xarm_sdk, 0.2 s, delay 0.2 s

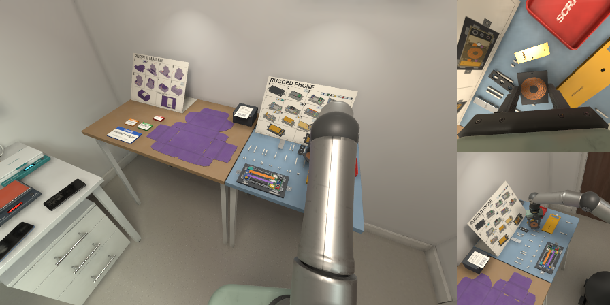R 669 -190 48, 4 10 -99, -92 -38 -7, 59. Base. Camera 14 156 690, 71 5 -70, 7 -100 0
arm.set_servo_cartesian([669.4, -190.3, 48.2, -175.9, 4.3, -67.4])
arm.set_gripper_position(456)
base.move(0.0, 0.0, 0.0)

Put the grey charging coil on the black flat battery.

arm.set_servo_cartesian([650.2, -151.2, 59.1, -177.1, 3.8, -59.7])
arm.set_gripper_position(395)
